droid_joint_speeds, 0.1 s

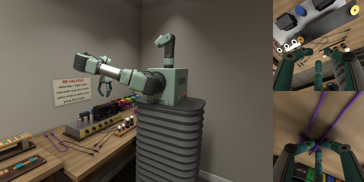R joints 92 74 -120 79 -98 56 75, 472 -576 15, 24 1 -97, -6 100 0, 19, tips 0 -18 147, 13 8 145, -17 10 147. L joints 110 32 -95 107 -108 110 -49, 453 123 265, 0 0 -100, 4 -100 0, 31, tips 0 24 147, 20 -12 146, -20 -12 146. Torso joints 422. Base. Camera -317 886 482, 54 -82 -17, -84 -55 1

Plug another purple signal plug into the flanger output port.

[-0.02, -0.01, 0.00, -0.01, 0.01, -0.01, 0.01, 0.90, 0.000, 0.000, 0.000, 0.000, 0.000, 0.000, 0.013, -0.008, 0.000, 0.00, 0.00, 0.00, -0.01, 0.00, 0.00, -0.01, 0.78, 0.000, 0.000, 0.000, 0.000, 0.000, 0.000, 0.000, 0.000, 0.000, 0.000, 0.000, 0.000, 0.00]
